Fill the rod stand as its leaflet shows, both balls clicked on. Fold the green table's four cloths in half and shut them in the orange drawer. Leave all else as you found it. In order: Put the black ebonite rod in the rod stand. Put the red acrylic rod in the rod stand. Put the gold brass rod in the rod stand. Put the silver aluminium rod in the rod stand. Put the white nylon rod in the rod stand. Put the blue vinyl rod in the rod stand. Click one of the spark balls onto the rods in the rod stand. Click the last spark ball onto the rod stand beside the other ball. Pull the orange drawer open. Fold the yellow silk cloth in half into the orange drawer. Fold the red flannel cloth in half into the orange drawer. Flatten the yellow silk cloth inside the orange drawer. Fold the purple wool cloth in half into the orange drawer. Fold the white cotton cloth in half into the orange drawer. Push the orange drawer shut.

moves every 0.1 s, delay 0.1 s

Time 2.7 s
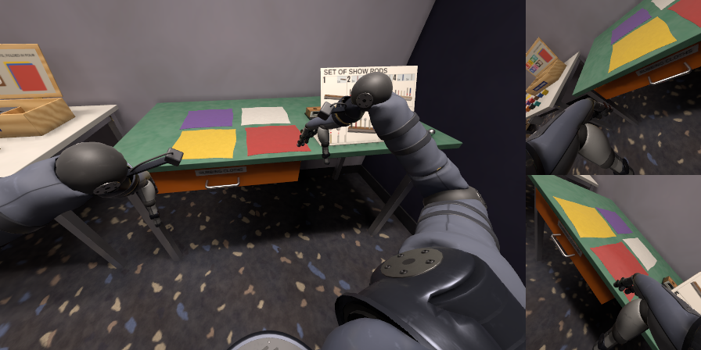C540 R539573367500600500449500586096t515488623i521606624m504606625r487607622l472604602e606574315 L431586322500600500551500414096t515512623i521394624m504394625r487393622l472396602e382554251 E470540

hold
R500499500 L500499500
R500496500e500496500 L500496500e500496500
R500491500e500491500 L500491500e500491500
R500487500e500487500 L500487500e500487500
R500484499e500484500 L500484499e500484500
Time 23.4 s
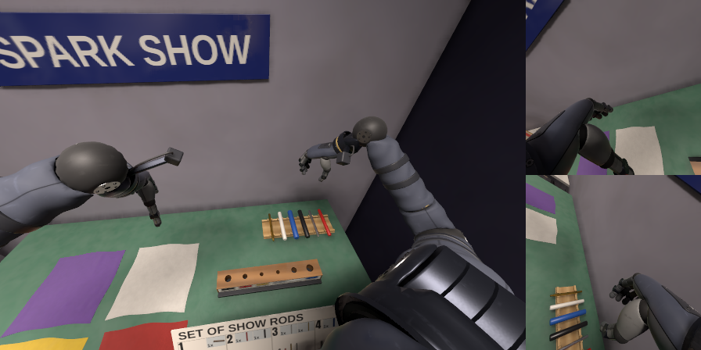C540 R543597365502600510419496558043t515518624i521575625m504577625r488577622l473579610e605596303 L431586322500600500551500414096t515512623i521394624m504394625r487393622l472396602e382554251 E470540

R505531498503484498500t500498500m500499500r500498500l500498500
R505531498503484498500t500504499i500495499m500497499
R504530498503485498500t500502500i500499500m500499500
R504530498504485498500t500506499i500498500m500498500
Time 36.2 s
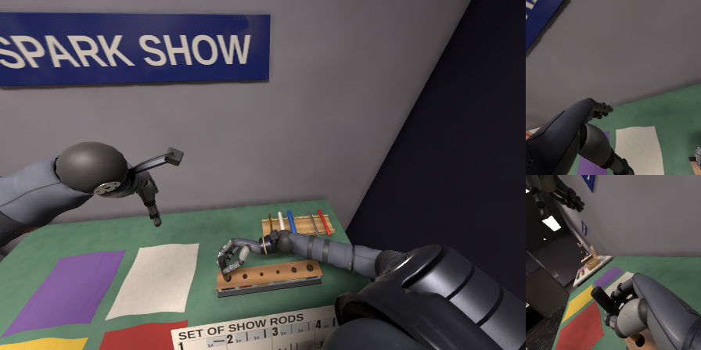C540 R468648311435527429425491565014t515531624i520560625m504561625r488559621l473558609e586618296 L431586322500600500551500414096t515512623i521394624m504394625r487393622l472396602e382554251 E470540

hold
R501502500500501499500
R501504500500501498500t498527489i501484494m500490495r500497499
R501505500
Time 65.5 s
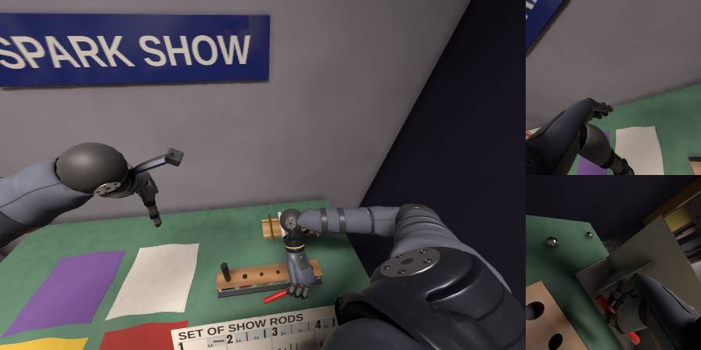C540 R528658300483597484538492408010t515533625i522560627m504557626r487550622l472552609e596593315 L431586322500600500551500414096t515512623i521394624m504394625r487393622l472396602e382554251 E470540

R488497495495518497500
R488496496495518497500
R488496496494518497500
R488495496493518496500
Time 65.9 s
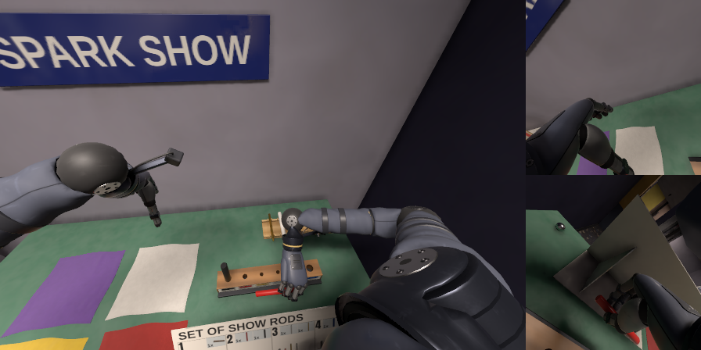C540 R523657297483597482512484402010t515533625i522560627m504557626r487550622l472552609e597593314 L431586322500600500551500414096t515512623i521394624m504394625r487393622l472396602e382554251 E470540

R488495497493518496500
R488495497493517496500
R488495498493517496500
R488495498492517496500
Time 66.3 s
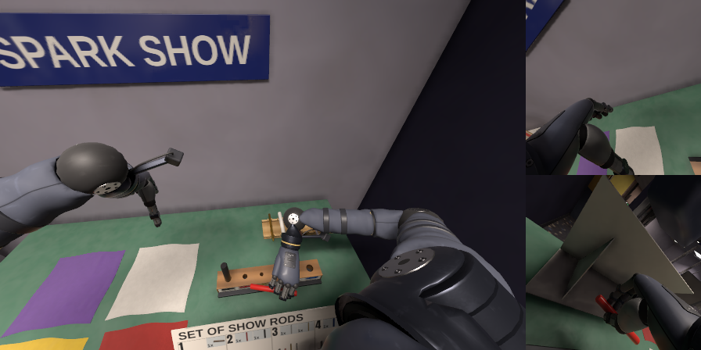C540 R518654296484596476485474405010t515533625i522560627m504557626r487550622l472552609e598594312 L431586322500600500551500414096t515512623i521394624m504394625r487393622l472396602e382554251 E470540

R489495499492517496500
R489494499492516495500
R488494500491516495500
R488494500490516496500
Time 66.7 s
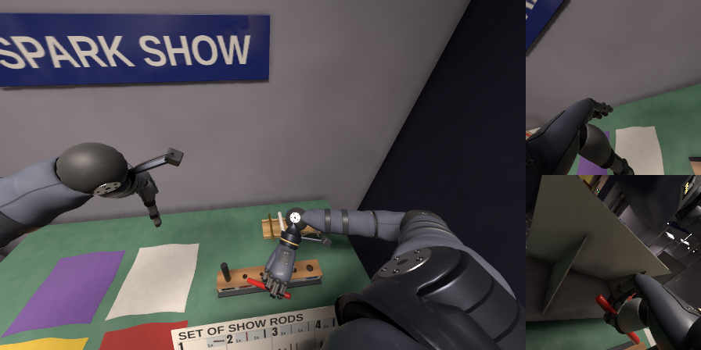C540 R513652295484594469460465415010t515533625i522560627m504557626r487550622l472552609e599594311 L431586322500600500551500414096t515512623i521394624m504394625r487393622l472396602e382554251 E470540

R489495501490516496500
R489494502490516495500e502498500
R489494502490515495500
R489494502490515495500
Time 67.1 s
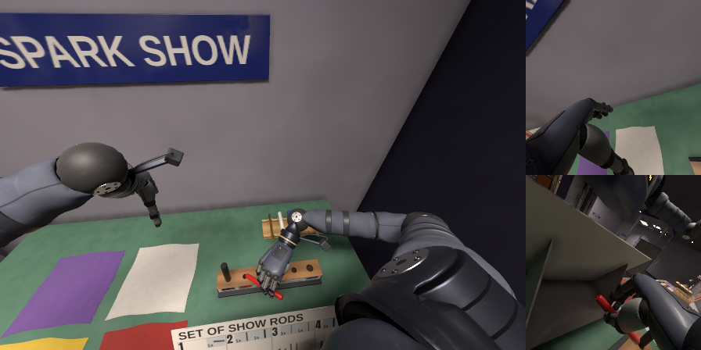C540 R507649295482590459439458433010t515533625i522560627m504557626r487550622l472552609e599595310 L431586322500600500551500414096t515512623i521394624m504394625r487393622l472396602e382554251 E470540

R489494503489515495500
R489494504489515496500
R490495504489515496500
R490495505488514496500
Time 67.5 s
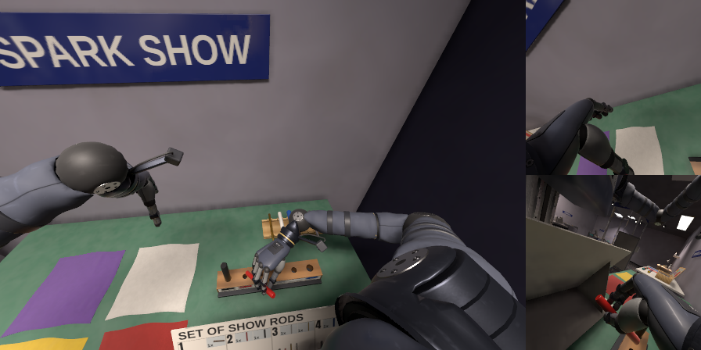C540 R503647296479584450423454456010t515533625i522560627m504557626r487550622l472552609e600595310 L431586322500600500551500414096t515512623i521394624m504394625r487393622l472396602e382554251 E470540

R491495506488514496500
R491494506488514496500
R491495507487514496500
R491495507487514496500
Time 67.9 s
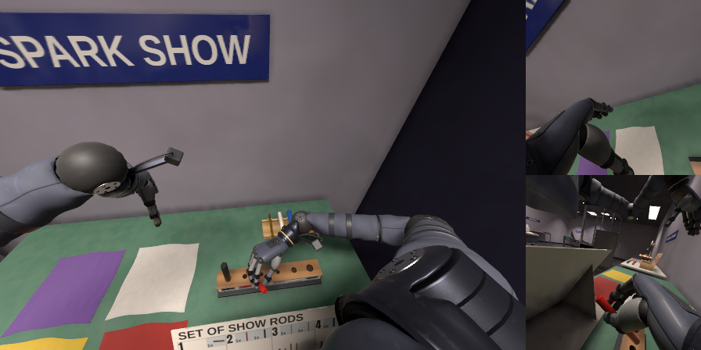C540 R498644298472576441413454481010t515533625i522560627m504557626r487550622l472552609e601595308 L431586322500600500551500414096t515512623i521394624m504394625r487393622l472396602e382554251 E470540

R492496508487514496500
R493496509487513496500
R493496509487513496500
R493496510487513497500
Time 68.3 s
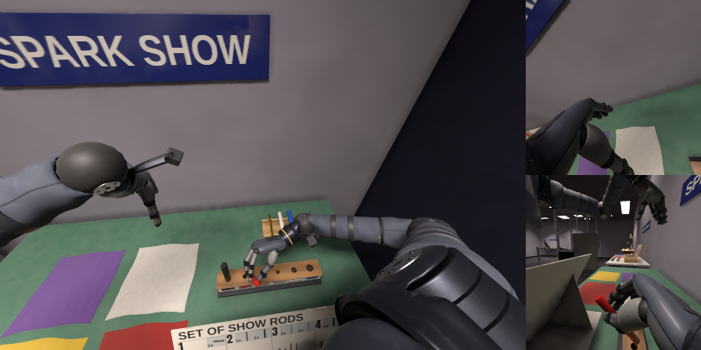C540 R494642301464565433409458508010t515533625i522560627m504557625r487550622l472552609e602596307 L431586322500600500551500414096t515512623i521394624m504394625r487393622l472396602e382554251 E470540

R494496510486513497500e502498499
R494497511486513497500
R495497512486513497500e503503494
R496498512486513498500e503509488
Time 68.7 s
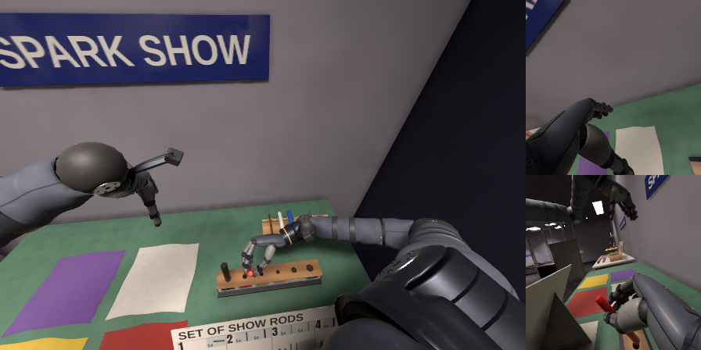C540 R491640306454553429412467533010t515533625i522560627m504557625r487550621l472552609e603596306 L431586322500600500551500414096t515512623i521394624m504394625r487393622l472396602e382554251 E470540

R497498512486513498500e502512485
R497498513485512498500e501513483
R497499513485512498500e500513483
R497503512487512499500e499513485
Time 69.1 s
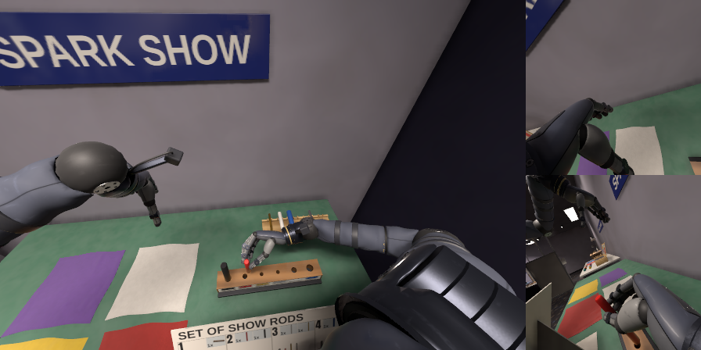C540 R489638311442539429419480555010t515533625i522559627m504557625r487550622l472552609e603600300 L431586322500600500551500414096t515512623i521394624m504394625r487393622l472396602e382554251 E470540

R495507510488510499500e497512489
R493513504492507499500e494512493
R492516499t502515495i499490496m500494497r501500500
R494511497499501500500
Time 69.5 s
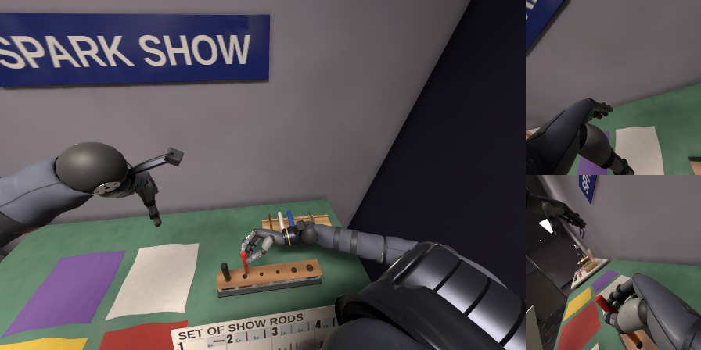C540 R487641315432528432428492569010t515533625i522559627m504557625r487550622l472552609e602605295 L431586322500600500551500414096t515512623i521394624m504394625r487393622l472396602e382554251 E470540

R498504499
hold
hold
R500502499501500500500
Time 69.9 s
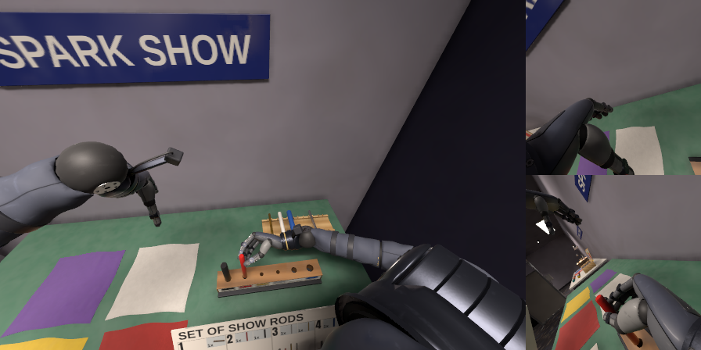C540 R485644315432528432428492569010t516533625i521559626m503557625r488551622l472552609e601608294 L431586322500600500551500414096t515512623i521394624m504394625r487393622l472396602e382554251 E470540

R500505499501500501500
R500505500501500501500
R500504500
R500504500
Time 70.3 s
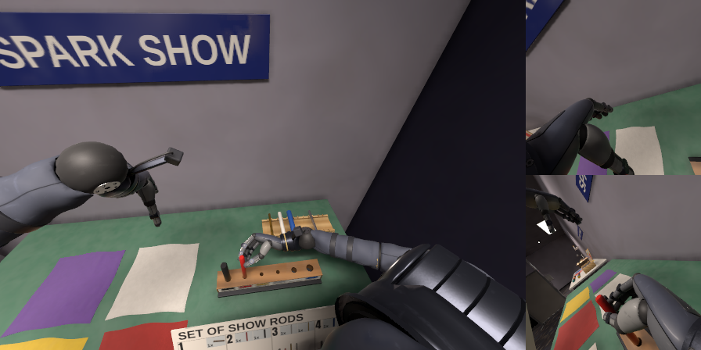C540 R485645315431528433428491569010t516533625i521559626m503557625r488551622l472552609e600609293 L431586322500600500551500414096t515512623i521394624m504394625r487393622l472396602e382554251 E470540

R500505500
R500505500
R500505500
R500508500
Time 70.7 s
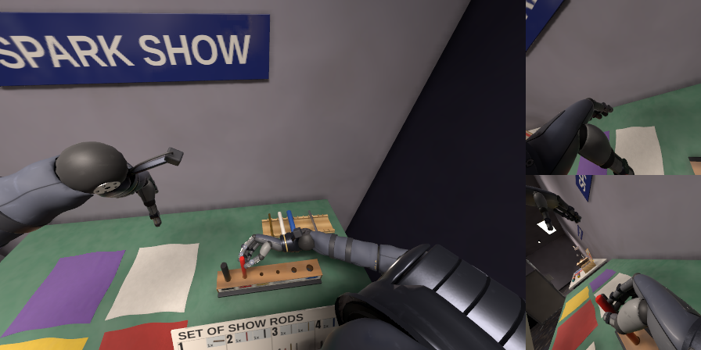C540 R485647315431528433428491569010t516533625i521559626m503557625r488551622l472552609e599610293 L431586322500600500551500414096t515512623i521394624m504394625r487393622l472396602e382554251 E470540

R500510499
hold
R500502500
Rt501515496i499492498r500501500
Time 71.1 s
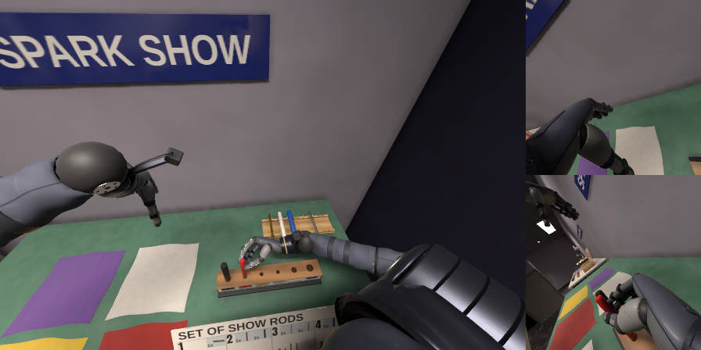C540 R485650315431528433428491569010t516533625i521559626m503557625r488551622l472552609e598612291 L431586322500600500551500414096t515512623i521394624m504394625r487393622l472396602e382554251 E470540

hold
hold
R500503500t501515495i499491497r500499499
R500506500
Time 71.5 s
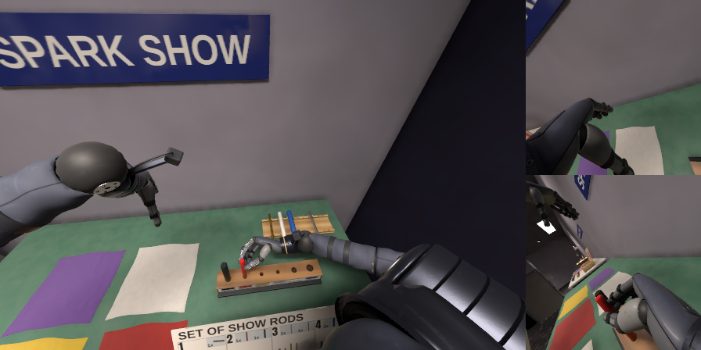C540 R485651315431528433428491569010t515533625i521560627m503557625r488552622l472552609e598612292 L431586322500600500551500414096t515512623i521394624m504394625r487393622l472396602e382554251 E470540

R500508500
R500509500
R500508500
R500507500
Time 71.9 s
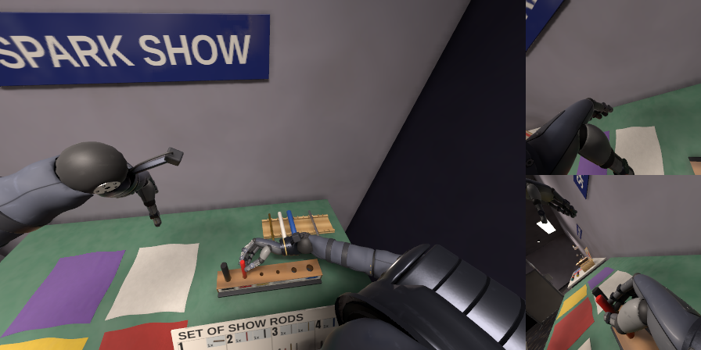C540 R485654315431528433428491569010t515533625i520559626m503557625r488550621l472552609e596614291 L431586322500600500551500414096t515512623i521394624m504394625r487393622l472396602e382554251 E470540

R500505500
hold
hold
hold
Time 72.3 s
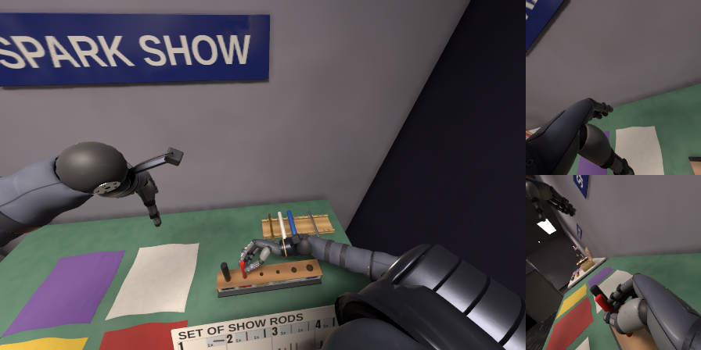C540 R485655315431528433428490569010t516533625i520560626m503557625r488550621l472552609e595615290 L431586322500600500551500414096t515512623i521394624m504394625r487393622l472396602e382554251 E470540

R500501500t500507498i500496499m501497499
R500500500t499500500i500499500m500499500
Rt500499500i500502500m500502500r500502500l500502500
Rt500498500i500503500m499503500r500503500l500503500
Rt500497500i500504500m500504500r500505500l500505500
Rt500493499i500507499m500507500r500508500l500510500
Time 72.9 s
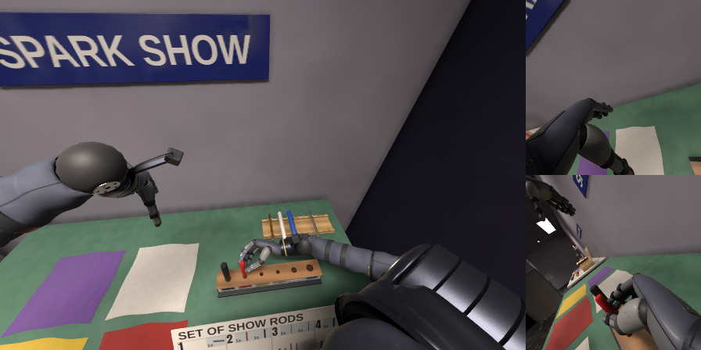C540 R485655315431528433428491569015t516531625i520562627m503559625r488553621l472555609e595614290 L431586322500600500551500414096t515512623i521394624m504394625r487393622l472396602e382554251 E470540

Rt500493499i500508499m500509500r500512500l500512500
Ri500505499m500507500
Rt499498500r499509501l500509500
Ri501500500
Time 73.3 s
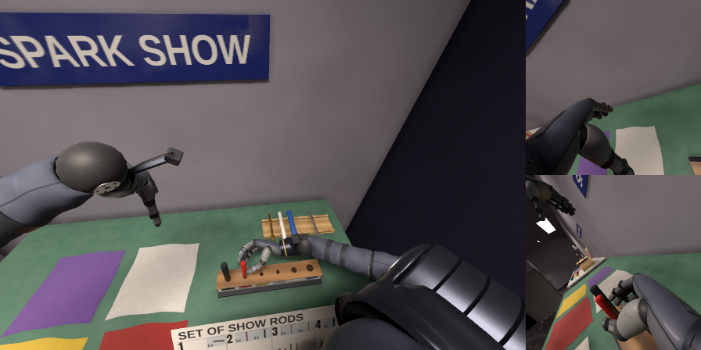C540 R485655315431528433428491569030t516524624i520570626m503568625r488565621l472567609e595614290 L431586322500600500551500414096t515512623i521394624m504394625r487393622l472396602e382554251 E470540

Rr500504501
Rt500501500
R502499501t500502500i500499500m501499500r500499500l500499500
R508497506r500499500
R514495514e506491507
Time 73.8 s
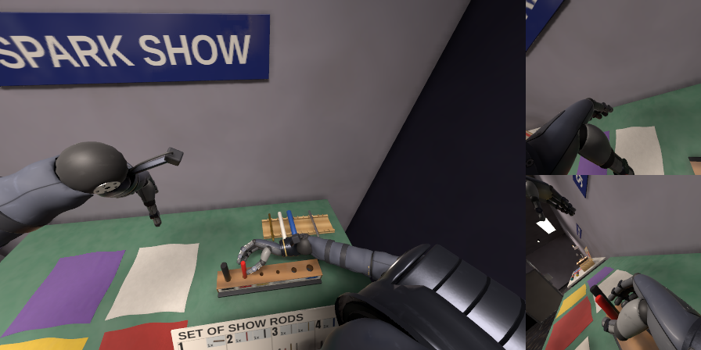C540 R485655315431528433428491569030t515524624i521569626m504569625r488569622l472572609e595614290 L431586322500600500551500414096t515512623i521394624m504394625r487393622l472396602e382554251 E470540

R519492522503498499500
R521491526507496497500
R516493524511494495500
R509495519513493495500
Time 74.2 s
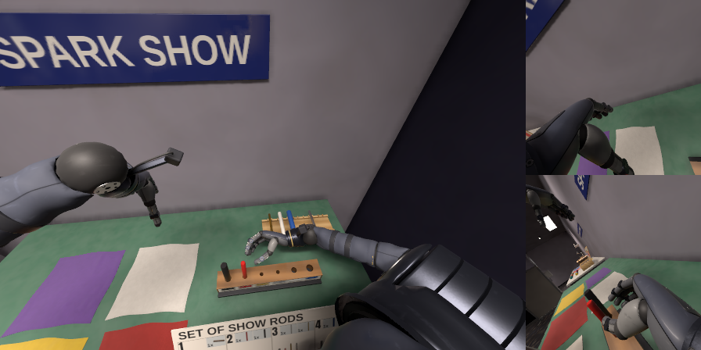C540 R493653323434533433426489567028t515525624i521569626m504568625r488569622l472571609e598609295 L431586322500600500551500414096t515512623i521394624m504394625r487393622l472396602e382554251 E470540

R506496516513493495500
R505497515513493494500
R505497515514493494500
R505496516514493494500
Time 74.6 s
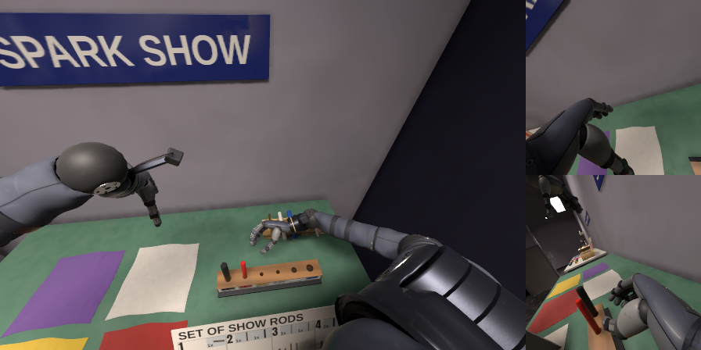C540 R496652331444550434419483556028t515525624i521569626m504568625r488569622l472571609e598605301 L431586322500600500551500414096t515512623i521394624m504394625r487393622l472396602e382554251 E470540

R505496516514493494500
R505497515514493494500
R505497514513492494500
R505497514513492494500
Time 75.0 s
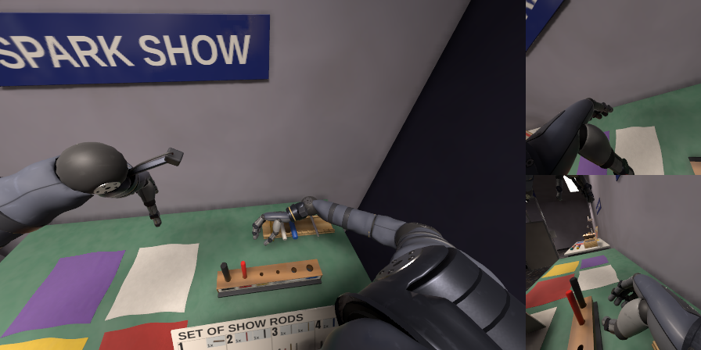C540 R499651338456568441412480543028t515525624i521569626m504568625r488569622l472571609e597601307 L431586322500600500551500414096t515512623i521394624m504394625r487393622l472396602e382554251 E470540

R506497515514493495500
R506498515514493495500
R505501514514493494500
R504505514514493494500e496493509
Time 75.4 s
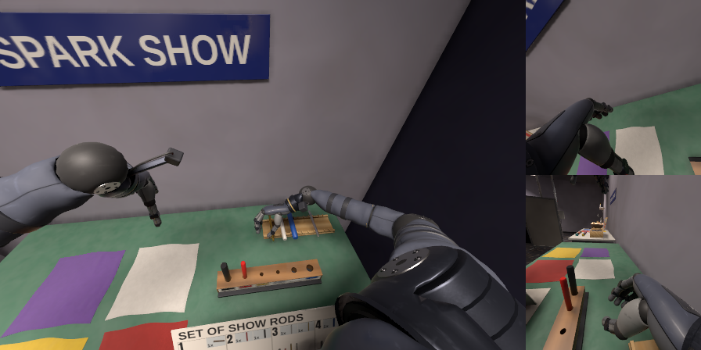C540 R502650345468582452406480529028t515525624i521569626m504568625r488569622l472571609e596597311 L431586322500600500551500414096t515512623i521394624m504394625r487393622l472396602e382554251 E470540

R505508514513493494500
R505510514513493494500
R505512513514493495500
R505512513514493495500
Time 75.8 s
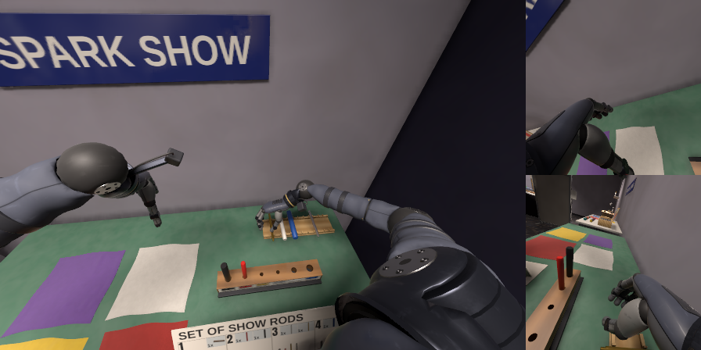C540 R505654351480592467402484515028t515525624i521569626m504568625r488569622l472571609e594596315 L431586322500600500551500414096t515512623i521394624m504394625r487393622l472396602e382554251 E470540

R505512513514493494500
R505512513514493494500
R505512513514493494500
R506514513513493494500
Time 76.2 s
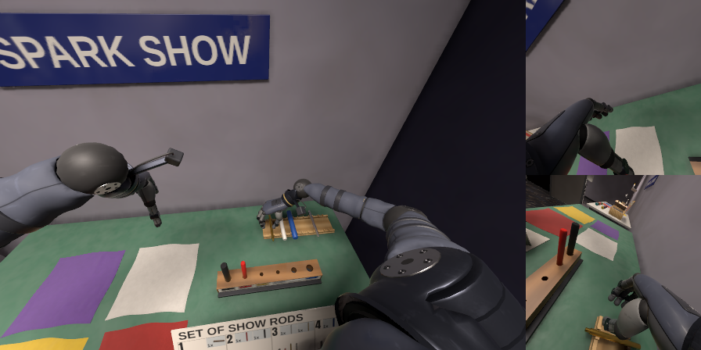C540 R507660358490598485401490502028t515525624i521569626m504568625r488569622l472571609e592596316 L431586322500600500551500414096t515512623i521394624m504394625r487393622l472396602e382554251 E470540

R505519513513493495500
R505525512512494496500
R503531507507496497500
R501532504503498498500
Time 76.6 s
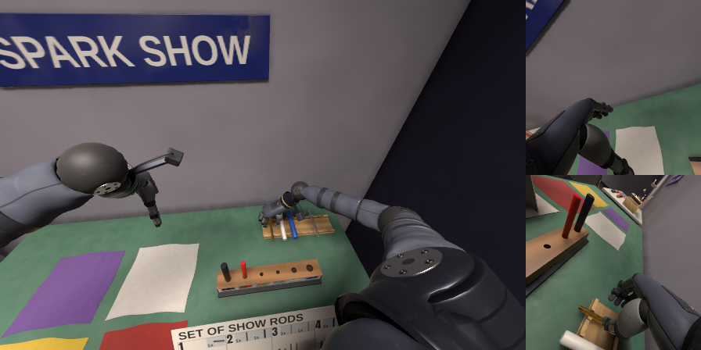C540 R509668364498600503400498491028t515525624i521569626m504568625r488569622l472571609e590598317 L431586322500600500551500414096t515512623i521394624m504394625r487393622l472396602e382554251 E470540

R499528502
R500520501
R501511500
hold
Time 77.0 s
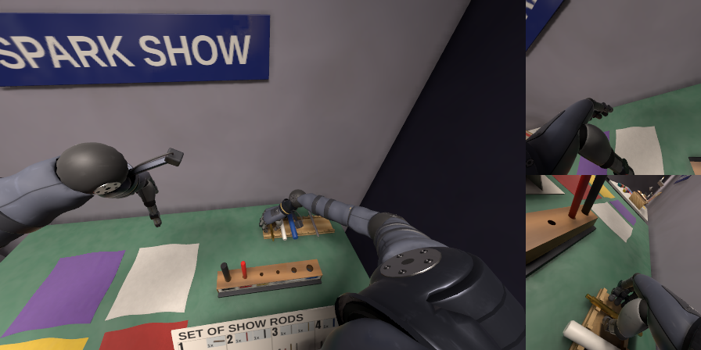C540 R510680365500600505401500489028t515525624i521569626m504568625r488569622l472571609e585603316 L431586322500600500551500414096t515512623i521394624m504394625r487393622l472396602e382554251 E470540

hold
hold
R500500500t500505500i500494500m500495500r500495500l500495500
R500501500
Rt500505500i500494500m500495500r500495500l501495500
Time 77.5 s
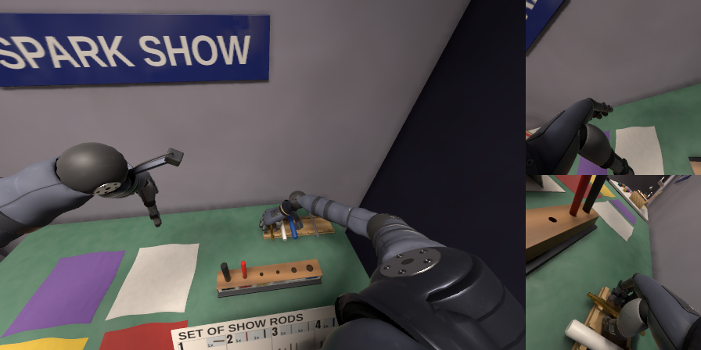C540 R510681365500600506401500489026t515526624i521567626m504567625r488567622l472570609e584604315 L431586322500600500551500414096t515512623i521394624m504394625r487393622l472396602e382554251 E470540

Rt500504500i500494500m500495500r500495500l501495500
Rt500504500i500494500m500495500r500495500l500495500
Rt500505500i500494500m500495500r500495500l500495500
Rt500505500i500494500m500495500r500495500l500495500
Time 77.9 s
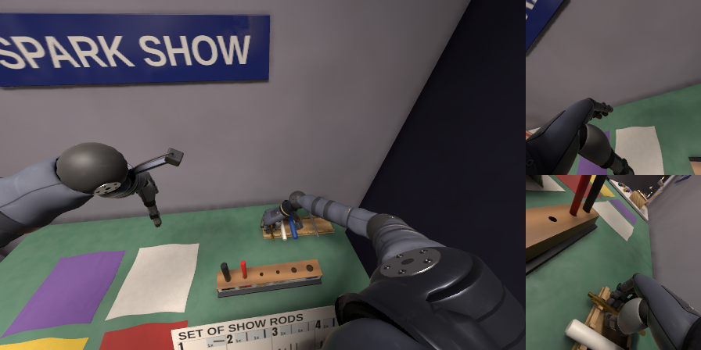C540 R510681365500600506401500489012t515532625i521559626m504560625r488560622l473562609e584604315 L431586322500600500551500414096t515512623i521394624m504394625r487393622l472396602e382554251 E470540

Rt500505500i500494500m500495500r500495500l500495500
Rt500500499i500498499r500494500l500495500
R501500500t500506498i499496498m500499499r500498499l500494500
Rt501512496i499495497r500498499
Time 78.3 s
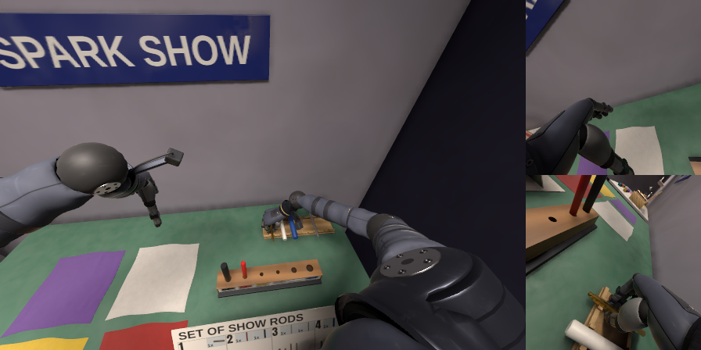C540 R510681365499600505401500489007t515533625i521555626m504555626r487556623l472556609e584604315 L431586322500600500551500414096t515512623i521394624m504394625r487393622l472396602e382554251 E470540

R501500500t501516496i499494498m500499499r500497499
Rt501514496i500494498m500498499r500497499
Rt501512496m500497498
Ri500492497r501495498
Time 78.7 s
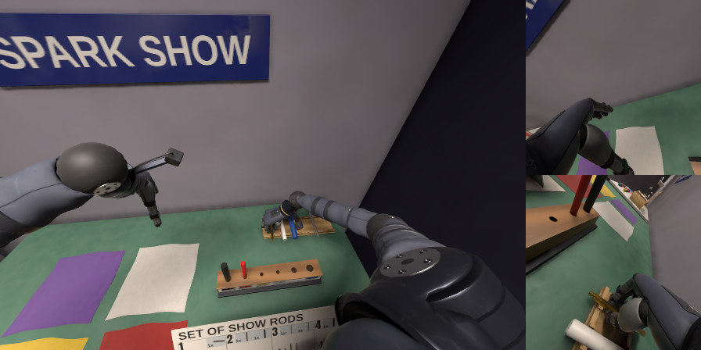C540 R510681365499600506401500489005t515536625i521555626m504556626r487556623l472552609e584604315 L431586322500600500551500414096t515512623i521394624m504394625r487393622l472396602e382554251 E470540

Rr501496498
hold
hold
R500491499
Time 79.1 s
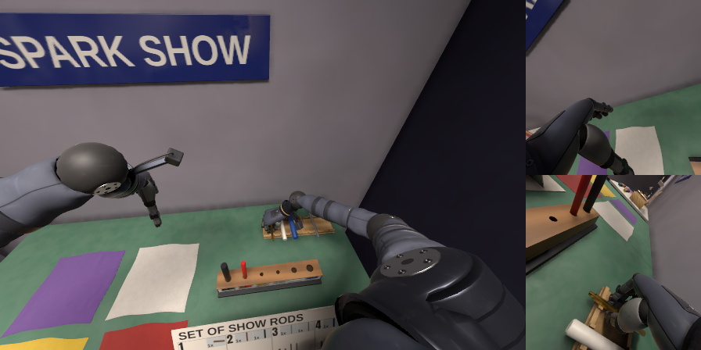C540 R510681365500600506401500489005t515536624i521554626m504556625r487556622l472552609e584604315 L431586322500600500551500414096t515512623i521394624m504394625r487393622l472396602e382554251 E470540

R500482499
R500474499
R500470499t500508497i500498499r501495498e513484505
R500469499t500506498i499497499
